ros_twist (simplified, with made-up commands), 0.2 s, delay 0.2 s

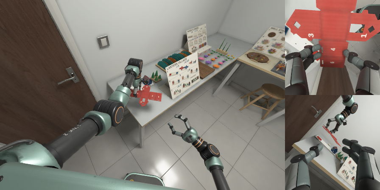R 457 -140 185, 63 77 11, 44 -47 76, 50, tips 0 -34 146, 12 33 147, -12 33 146. L 650 115 194, 0 0 -100, -100 6 0, 56, tips 0 36 142, 12 -37 143, -12 -37 143. Base. Camera 130 9 795, 64 8 -77, 13 -99 0

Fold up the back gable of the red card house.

right_twist: {linear: {x: 0.128, y: 0.045, z: 0.001}, angular: {x: -0.24, y: 0.60, z: 0.08}}
right_gripper: {position: 0.051}
right_thumb: {thumb_x: 0.000, thumb_y: 0.000, thumb_z: 0.000}
right_index: {index_x: 0.000, index_y: 0.000, index_z: 0.000}
right_middle: {middle_x: 0.000, middle_y: 0.000, middle_z: 0.000}
left_twist: {linear: {x: -0.012, y: -0.031, z: 0.012}, angular: {x: 0.00, y: 0.00, z: -0.74}}
left_gripper: {position: 0.041}
left_thumb: {thumb_x: 0.000, thumb_y: 0.000, thumb_z: 0.000}
left_index: {index_x: 0.000, index_y: 0.000, index_z: 0.000}
left_middle: {middle_x: 0.000, middle_y: 0.000, middle_z: 0.000}
cmd_vel: {linear: {x: 0.000, y: 0.000}, angular: {z: 0.00}}
